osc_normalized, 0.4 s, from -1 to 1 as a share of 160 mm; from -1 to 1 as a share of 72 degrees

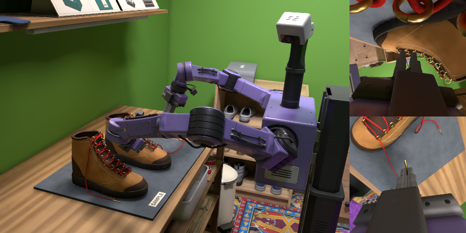R 533 -32 176, 34 7 -94, 87 -42 28, 3. L 562 171 123, 3 -81 -58, 90 -23 37, 12. Base. Camera 58 1267 671, 30 -89 -34, -94 -33 4

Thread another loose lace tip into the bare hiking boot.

[0.013, 0.470, -0.217, -0.220, 0.004, 0.021, 1.00, 0.000, 0.000, 0.000, 0.000, 0.000, 0.000, 0.74, 0.000, 0.000, 0.000]
